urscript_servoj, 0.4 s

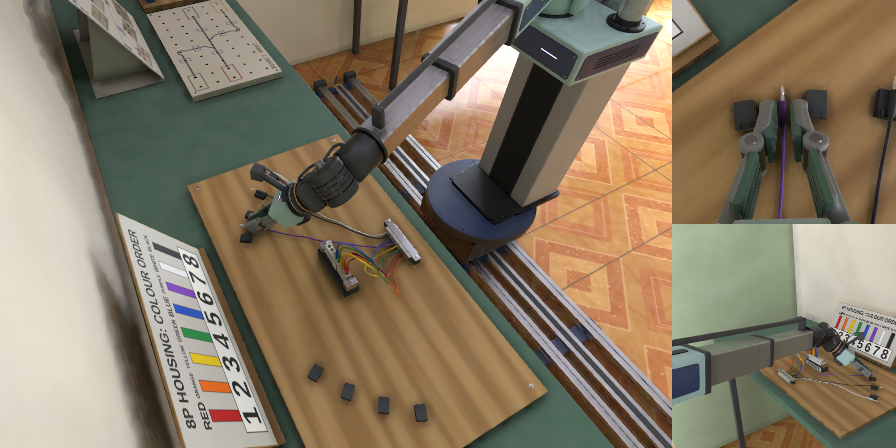R joints -20 79 198 194 -47 -60 -104, 965 181 20, 57 -46 -68, -63 -78 0, 11. Torso joints 658. Camera 1098 769 747, -30 -54 -78, -88 47 1
servoj([-0.3491, 1.3811, 0.198, 0.194, -0.8118, -1.0497, -1.8153])
rq_move(225)
set_torso([0.658])

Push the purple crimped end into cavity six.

rq_move(255)
